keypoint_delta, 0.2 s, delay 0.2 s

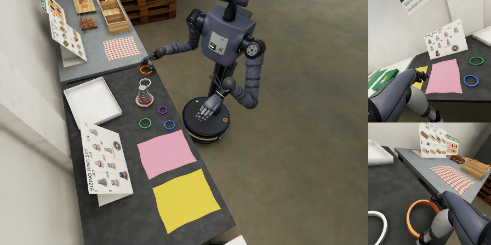R -262 1125 1238, -21 95 -25, -83 -4 56, 91, tips 15 -9 124, 21 97 125, 4 95 125, -12 90 121, -27 88 109. L 163 915 655, -24 97 -2, 63 17 76, 96, tips 15 12 123, 21 -106 124, 4 -106 125, -13 -107 122, -28 -104 102. Base. Camera 1159, 4 85 53, 100 -5 0

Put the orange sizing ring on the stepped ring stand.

R500493500488500508512501492t500516503i499489501m500495500r500500500l499502499 L500500500500500500500500500 B500500500
